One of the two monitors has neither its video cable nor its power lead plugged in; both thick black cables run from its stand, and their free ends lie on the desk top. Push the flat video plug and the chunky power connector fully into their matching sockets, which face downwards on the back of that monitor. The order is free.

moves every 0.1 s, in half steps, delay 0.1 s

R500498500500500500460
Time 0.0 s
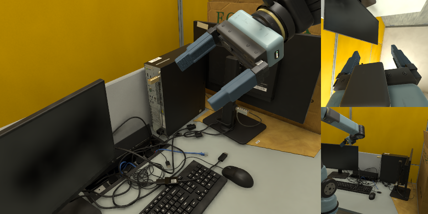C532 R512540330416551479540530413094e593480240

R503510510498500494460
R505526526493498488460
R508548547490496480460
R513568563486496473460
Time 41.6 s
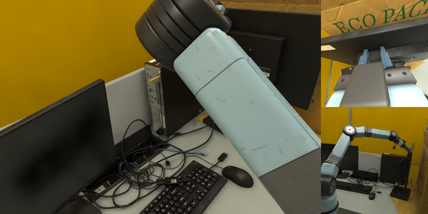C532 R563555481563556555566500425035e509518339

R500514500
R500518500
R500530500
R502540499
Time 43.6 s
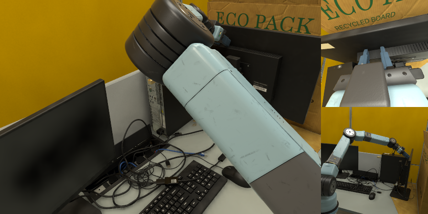C532 R563572481563555555566500425035e504525341

R469470463
R454476447
R446484436
R440490432
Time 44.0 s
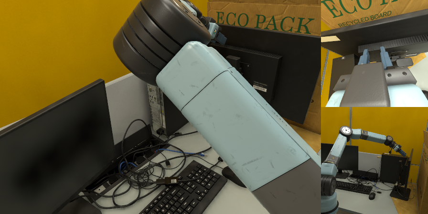C532 R555567472563556555566500425035e501521333

R441490434
R456490446
R471492462
R487496483
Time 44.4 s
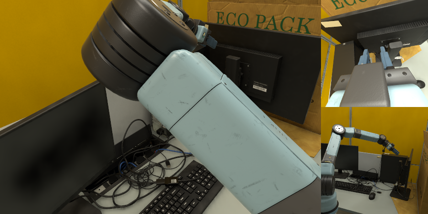C532 R544566460563555555566500425035e494519319

hold
hold
hold
hold
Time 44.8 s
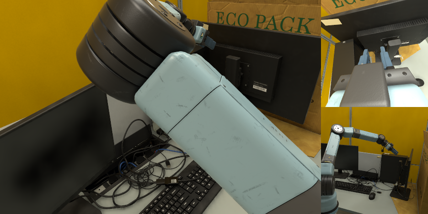C532 R543566459563556555566500425035e493518317

hold
hold
hold
hold
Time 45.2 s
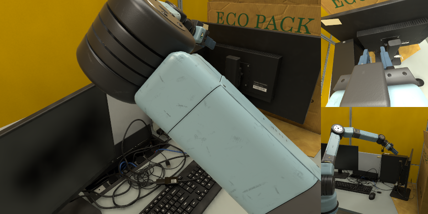C532 R543566459563556555566500425035e493518317

hold
hold
hold
hold
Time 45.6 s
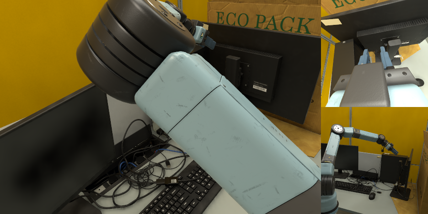C532 R543566459563556555566500425035e493518317

done
